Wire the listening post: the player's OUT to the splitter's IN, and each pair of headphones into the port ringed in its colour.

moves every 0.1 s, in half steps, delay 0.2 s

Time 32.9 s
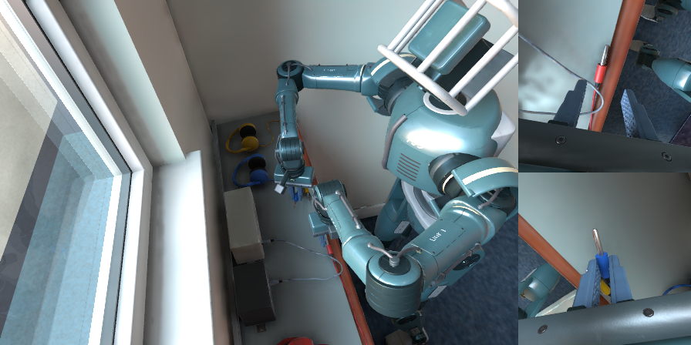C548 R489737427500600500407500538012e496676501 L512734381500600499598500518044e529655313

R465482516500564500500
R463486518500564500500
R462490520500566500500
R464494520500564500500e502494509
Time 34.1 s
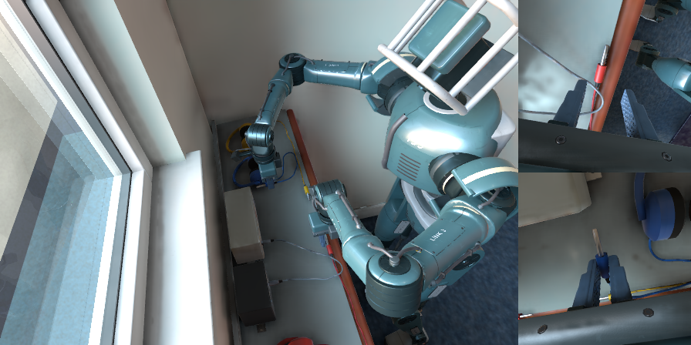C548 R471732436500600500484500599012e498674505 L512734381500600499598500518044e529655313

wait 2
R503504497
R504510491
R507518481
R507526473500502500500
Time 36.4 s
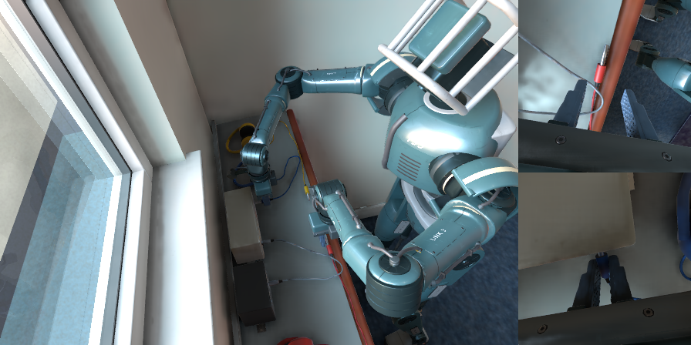C548 R465741427501600500485500599012e494679494 L512734381500600499598500518044e529655313

R462500495498500508500
R458500494497500512500 L498502500
R452500493497502514500e499492496
R452500493497502514500e498488493
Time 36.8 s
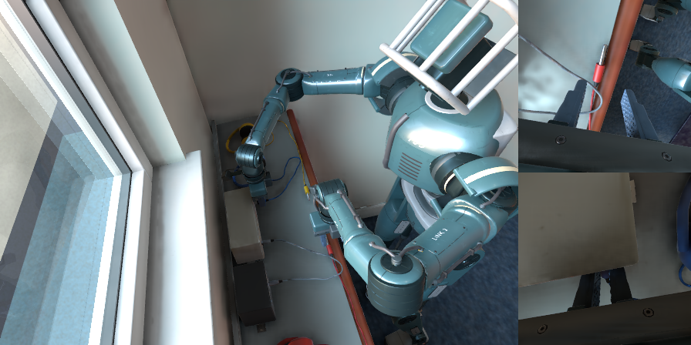C548 R462741426501600501484500599012e494679492 L512734381500600499598500518044e529655313

R460500495e499496496
R466500496e500500500
R476498498498500508500e501498504
R488498499497500503500e501496506
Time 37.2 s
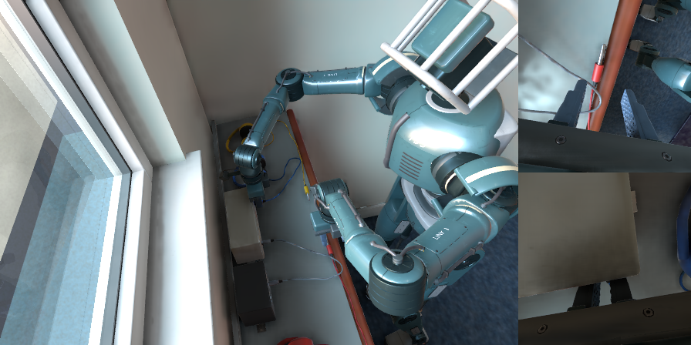C548 R460741426500600501485499599012e494679491 L513734381500600499598500518044e529655313

R496498501498502501500
R502498500500502500500
R504498501
R504498501500500500500
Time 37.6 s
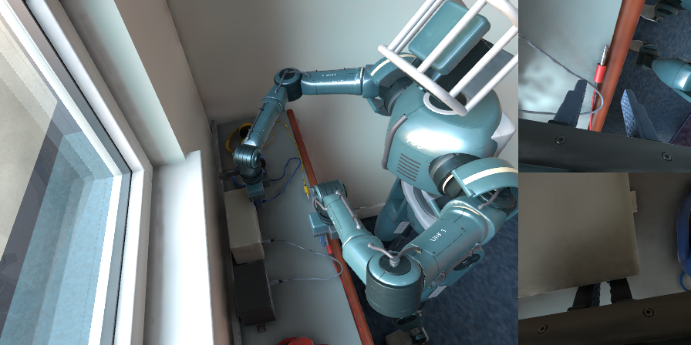C548 R460741426500600500485500599012e494678492 L511735381500600499598500518044e529655313

hold
hold
R502498500
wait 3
R500500500
hold
hold
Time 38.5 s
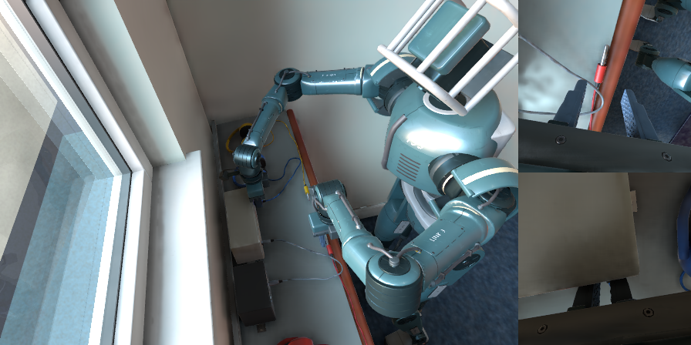C548 R460741426500600500485500599012e494678492 L512735381500600499598500518044e529655313

hold
R500500500500500500532 L500500500500500500481
hold
hold
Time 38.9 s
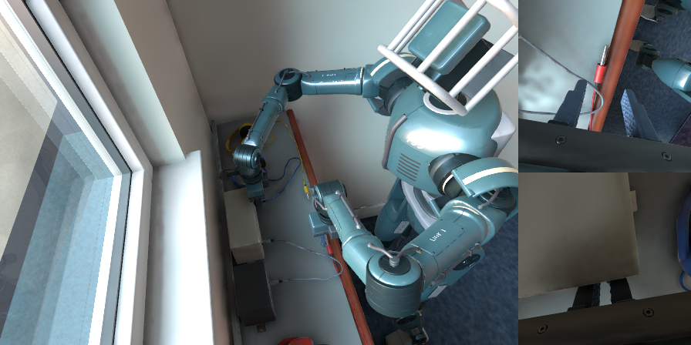C548 R460741426500600500485500599023e494678492 L512735381500600499598500518034e529655313

hold
hold
hold
R502498500
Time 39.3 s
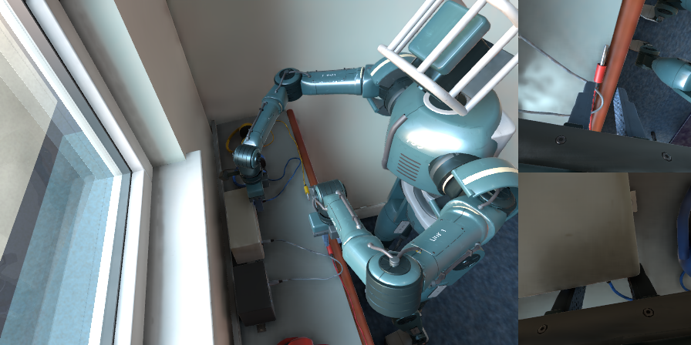C548 R460741426500600500485500599044e494678492 L512735381500600499598500518025e529655313

R506488501 L500504502
R509476504 L497510503
R516460510 L495518505
R526450521 L494526507
R542450541 L494536509502502500500
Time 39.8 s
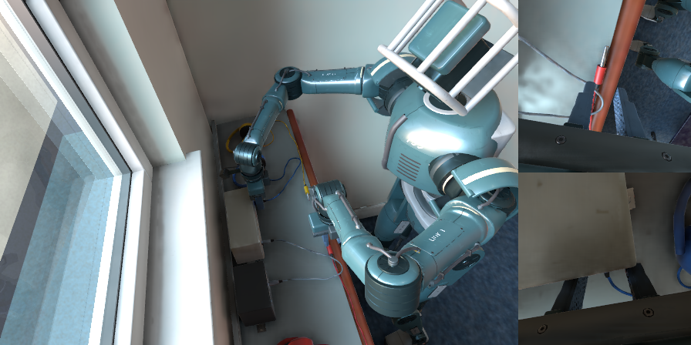C548 R462738426500600500485500599044e494676494 L511736381500600499598500518025e528656314

R554456558 L494540509
R559468570 L494538507
R562482575e540486580 L497530503
R564490575 L500520500
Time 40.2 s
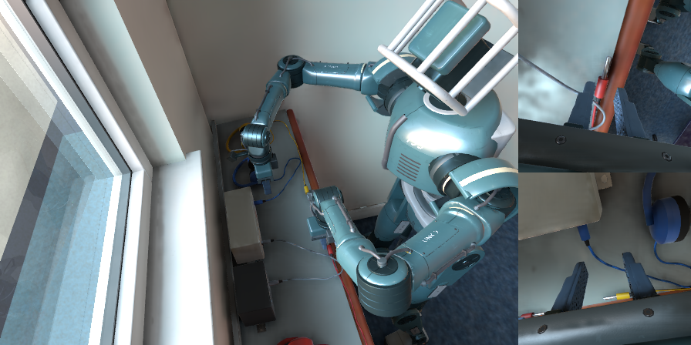C548 R471727436500600500485500599044e500672508 L510744383500600500599500517025e525661316

R563490573 L500512500
R552492564
R543494553
R528496536 L501500494
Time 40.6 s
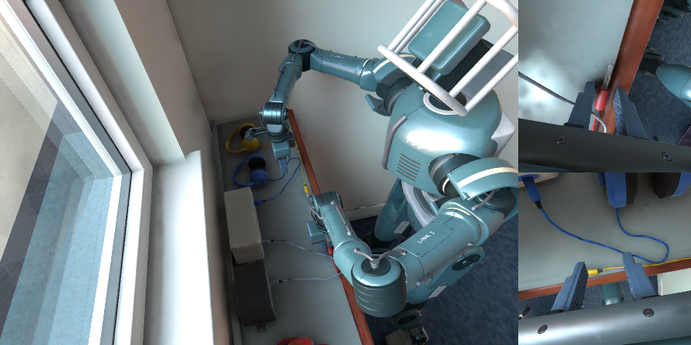C548 R485724452500600500485500599044e510671524 L510748383500600500599500517025e524663316

R518498521 L502500490
L500502490
L499504494
L501502496
